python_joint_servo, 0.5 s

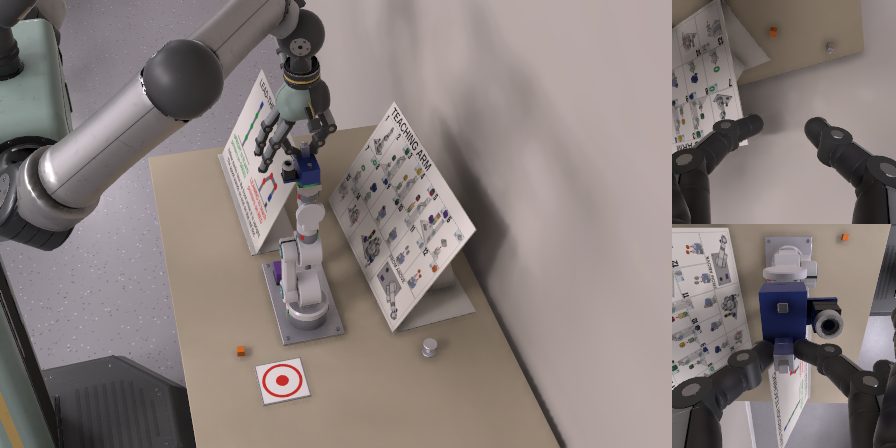R joints 140 19 -122 99 -70 42 -18, 521 -106 451, 3 0 -100, -100 -4 -3, 12, tips 0 -15 144, 23 82 144, 0 14 146, -23 78 145. L joints 119 63 -122 93 -51 12 4, 659 369 324, 46 -27 -85, 50 87 0, 30, tips 0 25 145, 23 -101 131, 0 -23 146, -23 -102 129. Torso joints 702. Base. Camera 214 -1231 1432, 22 67 -71, 96 -29 3
right.servo_j([2.446, 0.335, -2.124, 1.725, -1.223, 0.737, -0.310])
right.gripper.move(0.012)
right.move_thumb(0.000, -0.015, 0.144)
right.move_index(0.023, 0.082, 0.144)
right.move_middle(0.000, 0.014, 0.146)
right.move_ring(-0.023, 0.078, 0.145)
left.servo_j([2.076, 1.094, -2.124, 1.624, -0.886, 0.206, 0.077])
left.gripper.move(0.030)
left.move_thumb(0.000, 0.025, 0.145)
left.move_index(0.023, -0.101, 0.131)
left.move_middle(0.000, -0.023, 0.146)
left.move_ring(-0.023, -0.102, 0.129)
torso.move(0.702)
base.move(0.000, 0.000, 0.000)

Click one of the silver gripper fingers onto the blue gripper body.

right.servo_j([2.517, 0.429, -2.179, 1.784, -1.245, 0.755, -0.350])
right.gripper.move(0.019)
right.move_thumb(0.000, -0.020, 0.143)
right.move_index(0.023, 0.088, 0.141)
right.move_middle(0.000, 0.018, 0.146)
right.move_ring(-0.023, 0.085, 0.142)
left.servo_j([2.077, 1.091, -2.123, 1.625, -0.888, 0.205, 0.080])
left.gripper.move(0.031)
left.move_index(0.023, -0.103, 0.129)
left.move_middle(0.000, -0.023, 0.147)
torso.move(0.701)
